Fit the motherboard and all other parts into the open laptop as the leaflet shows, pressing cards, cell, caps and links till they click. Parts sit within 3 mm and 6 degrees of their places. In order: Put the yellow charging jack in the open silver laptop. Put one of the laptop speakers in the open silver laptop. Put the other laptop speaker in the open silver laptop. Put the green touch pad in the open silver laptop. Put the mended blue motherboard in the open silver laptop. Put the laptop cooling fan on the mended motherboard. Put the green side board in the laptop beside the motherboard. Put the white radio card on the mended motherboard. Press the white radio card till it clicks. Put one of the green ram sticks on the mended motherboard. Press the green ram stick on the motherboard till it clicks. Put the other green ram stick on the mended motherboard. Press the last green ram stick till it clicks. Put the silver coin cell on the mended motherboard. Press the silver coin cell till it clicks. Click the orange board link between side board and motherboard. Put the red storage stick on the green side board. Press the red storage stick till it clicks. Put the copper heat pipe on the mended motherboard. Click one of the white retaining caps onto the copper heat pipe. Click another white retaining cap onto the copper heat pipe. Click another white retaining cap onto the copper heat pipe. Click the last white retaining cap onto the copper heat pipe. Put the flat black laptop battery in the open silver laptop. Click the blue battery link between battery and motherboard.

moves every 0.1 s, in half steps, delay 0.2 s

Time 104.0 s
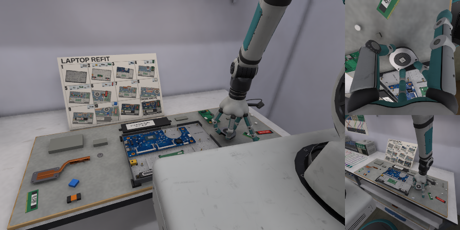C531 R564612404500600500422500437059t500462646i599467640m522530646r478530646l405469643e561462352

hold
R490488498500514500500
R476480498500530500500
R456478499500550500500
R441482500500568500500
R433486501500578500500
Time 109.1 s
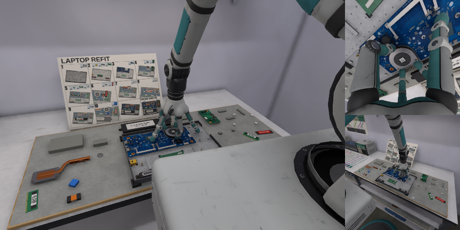C531 R509616407500600500464500593059t500462646i596469642m522530646r478530646l405469643e529470352

R502494498t500499500i499500501m501501500r500501500
R502486498t500499500m501501500r499501500
R502480498t500499500i502499499m502501500r498501500
R502476498t500498500i504499498m502503500r498502500l497499498
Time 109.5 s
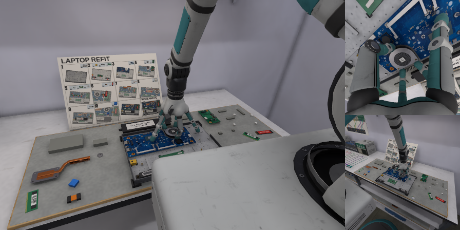C531 R509616406500600500464500593062t500460647i596469643m523531647r478531646l405469643e529470352

R502476498i509497494l491497494
R502482498i509497493r499502500l491497493
R502488500l492497494
Ri508497493l492497494
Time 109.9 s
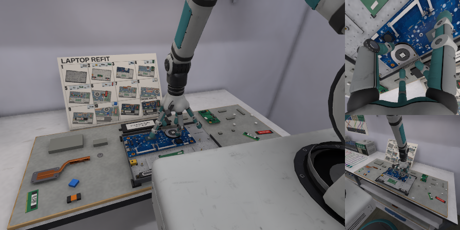C531 R509611406500600500464500593067t500458647i601467639m525534647r476533647l400468640e530467350

Ri507498494l491497492
R502498498i506498495
hold
hold
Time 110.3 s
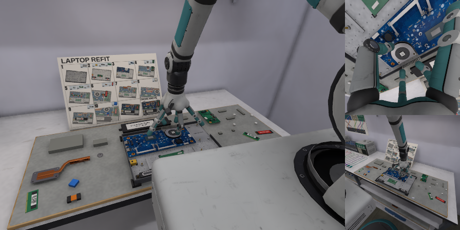C531 R509611407500600500464500593068t500458647i610464632m525534647r475534647l391465633e530466349

R513488506500486500500t500497500m502503500r498503500
R527478519500470500500t500495500m503504500r497505500
R545476534500448500500r497504500
R559480545500430500500l494498494
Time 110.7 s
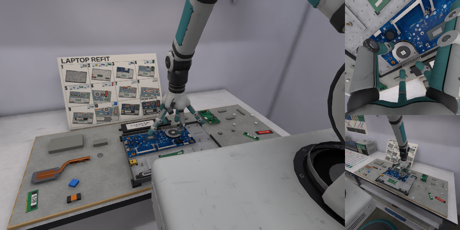C531 R510609408500600500457500590071t500456647i613463630m526535647r474535647l392465633e531466349

R570486554500420500500
R575490557500416500500l496499496
R577494558500414500500l496499496
R579496560500414500500
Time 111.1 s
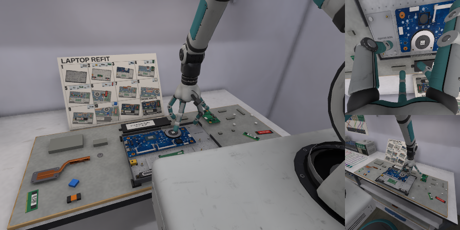C531 R523606418500600500418500558078t500453647i612463630m528538647r472538647l390464632e538466352

R581502562500414500500
R583506563502416500500
R577510558502430500500
R567512550502446498500
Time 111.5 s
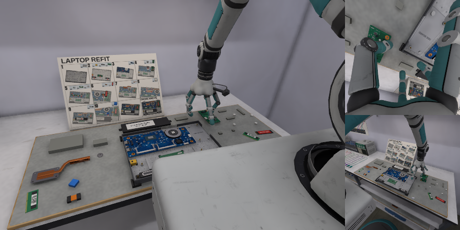C531 R540606431500600499400500498079t500453647i612463630m528538647r472538647l390465632e547472357

R547514534502468498500
R529514521500486500500
R514512511
R508508503
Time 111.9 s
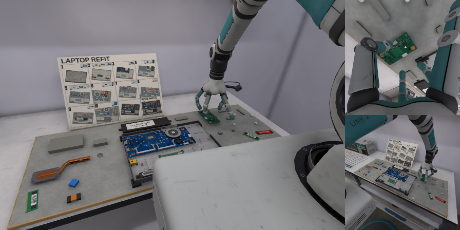C531 R552609441500600500406500465079t500453647i612463630m528538647r472538647l390465632e554480362

hold
R500500498
hold
hold
hold
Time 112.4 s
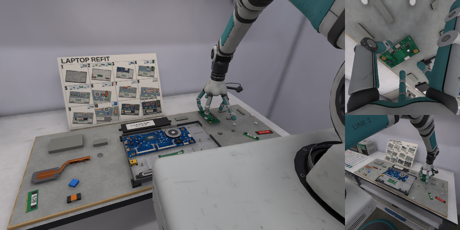C531 R553611442500600499407500464079t500453647i612463630m528538647r472538647l390465632e555483363

hold
hold
hold
R498498498
hold
R500498498
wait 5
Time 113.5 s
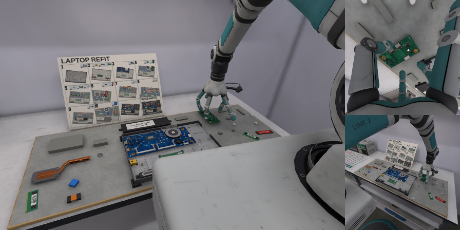C531 R553611442500600500407500464079t500453647i612463630m528538647r472538647l390465632e555483363

R500510498502500498500
R500522498
R499528496
R500524498
R500520498
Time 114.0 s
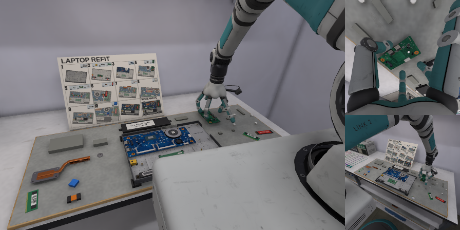C531 R553614442501600500407501464079t500453647i612463630m528538647r472538647l390465632e554485364

R500516500
R500510500
R500506498
hold
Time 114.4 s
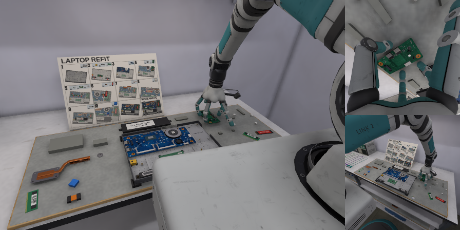C531 R553618442501600500407501464079t500453647i612463630m528538647r472538647l390465632e554488365

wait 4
Rt500504500m498497500r502497500l497499497
Rt500507500m496494500r504494500
Rt500510500m494492500r506492500
Rt500511500m493491500r507491500
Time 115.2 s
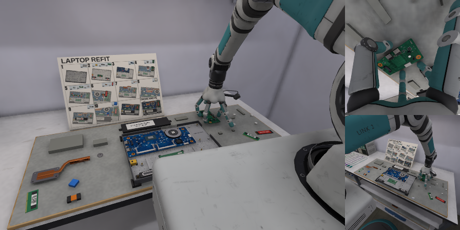C531 R553619442501600500407501464078t500453647i612463630m528538647r472538647l390465632e554489365

hold
R500500498t500503498m499499499r501498499l498499498
Rt500505497i497501502m499498498r501497498l500499500
Ri495502504l502500502
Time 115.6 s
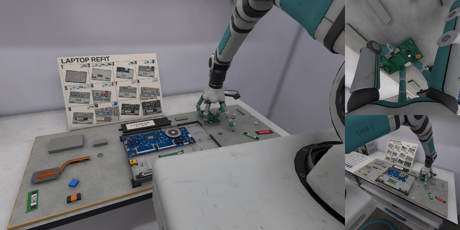C531 R553619442501600501407501464060t500462648i612463630m522531647r478531647l390465632e554489365

Rt500510497i494502505m496494498r504494498l504501503
Rt500510498i494502505m496493499r504493499l505502504
Rt500511497i494502505r504493498l505502504
Rt500511497i494502505m496493498r504492498l506502505
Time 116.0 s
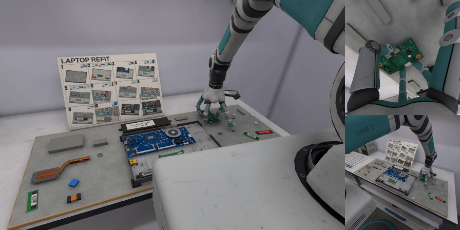C531 R553619442500600501407501464059t500462646i608465633m521530646r479531646l392465634e554489365

R500500498i494502504l506502504
R501498496t500508498i494502504m497495499r503494499
R501492496t500507498i497501502m498495499r503495499l500500499
R500486498i498500501l501500500
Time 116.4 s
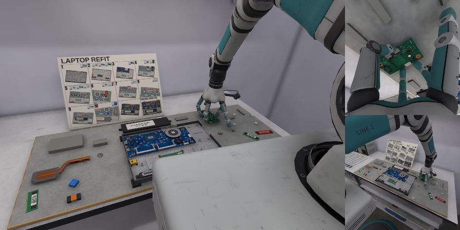C531 R553619442500600500407500464058t500463647i602467639m521530646r479531646l399467639e554489365

R500480500
R500476498t500508498m497494498r503493498l503501502
R502476498t500509497i498501501l504502503
R502476498t500510497i497501502m496493497r504492497l505502503
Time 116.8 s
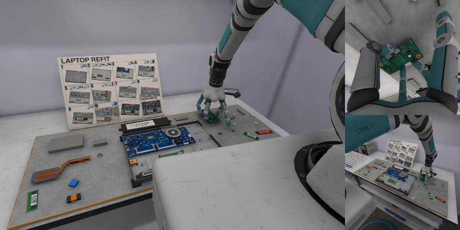C531 R553617442501600500407501464058t500463647i597468641m521530647r479531647l401468640e554487364

R500482498i496502502m496492497l505502503
R500488498i496502502l504501502
R500494498t500509497m497493498r504493498l504501502
Rt500507498i501500500m498495498r502495498l500500499
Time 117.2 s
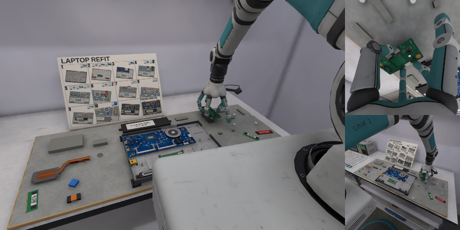C531 R553612442501600500407501464058t500463647i595469642m520530647r479531647l406469643e554484363

Ri504499498l496499498
Ri505498497l494498497
hold
Ri503499498m498495499l497499498
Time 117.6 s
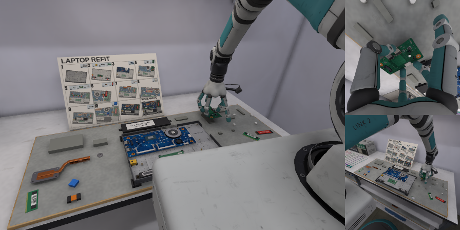C531 R553612442501600500407501464058t500463647i595470643m521530646r479531647l406469643e554483363

hold
hold
R494488485i502499499l498499499
R486478465500500502500
R472478440
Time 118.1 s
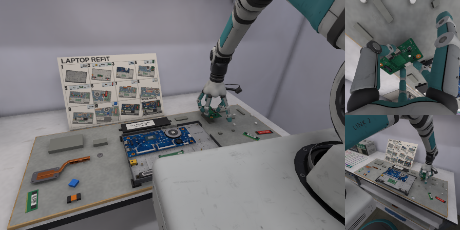C531 R553612442501600500407501464058t500463647i598468640m521530647r479531647l402468640e554483363

R461484418499502504500
R455492405
R456498401499502504500
R459508410
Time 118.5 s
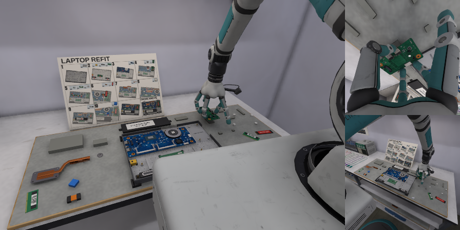C531 R547608431499600501407499465058t500463647i600468640m521530647r479531647l400467639e552473358

R466512425498502502500
R475516447
R485514467
R493512483500500502500
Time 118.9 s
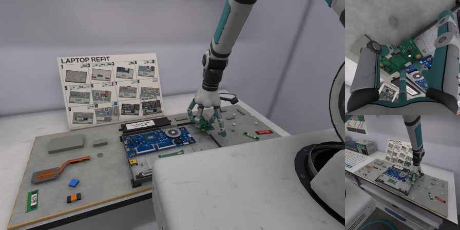C531 R538610412497600500406498466058t500463647i600468640m521530647r479531647l400467639e547464352

R499508492
hold
hold
hold
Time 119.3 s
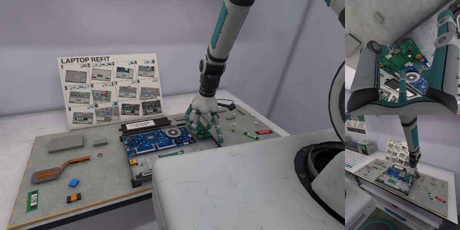C531 R536613407497600500406497466058t500463647i600468640m521530647r479531647l400467639e546464352

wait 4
R500504498
R500508498
R500508498
R502508498
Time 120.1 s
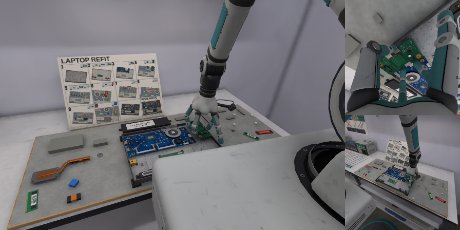C531 R536613407497600500406497466058t500463647i600468640m521530647r479531647l400467639e546465353

R502508498
R502508498
R500506498
R500504498
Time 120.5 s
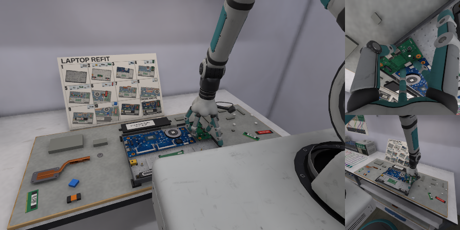C531 R536615407497600500406497466058t500463647i600468640m521530647r479531647l400467639e546466354

hold
hold
hold
hold
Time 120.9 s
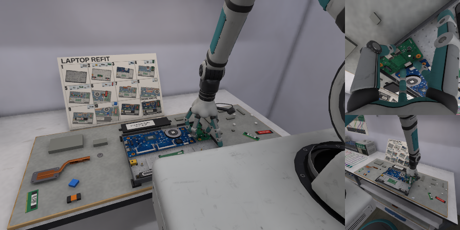C531 R536616407497600500406497466058t500463647i600468640m521530647r479531647l400467639e546467354

hold
Rt500506498i501500499m498496499r502495499l499500499
Rt500501499i506498496m501500499r499499499l494498496
R502500498t500496500i511496491m504503500r497502500l489497491
Rt500494500i512496490m505505500r496504500l489496491
Rr495504501l495498495
Rr497503500l494498494
Rl496499496
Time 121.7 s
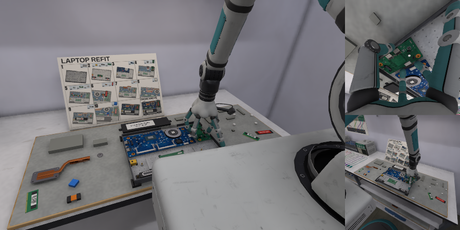C531 R536617407497600500406497466066t500458647i610464631m524533646r477533646l392465633e546467354

Rl496499496
R500496498
R500494498
R500490498
R502484498
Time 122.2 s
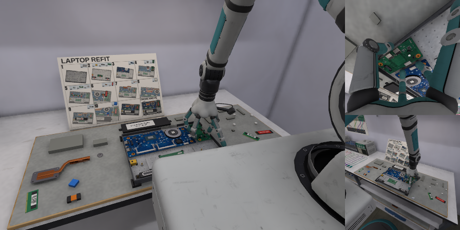C531 R536616407497600500406497466071t500457647i613463629m525535647r474535646l392465633e546467354

R502480500
R502478500
R500480498
R500484498
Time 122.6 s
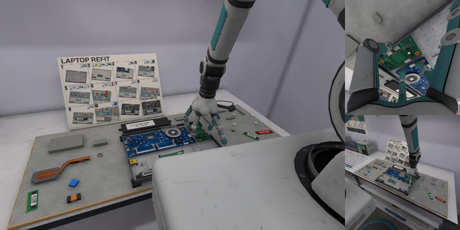C531 R536613407497600500406497466071t500457647i613463629m525535647r474535646l392465634e546465353

R500490498
hold
R502498498
hold
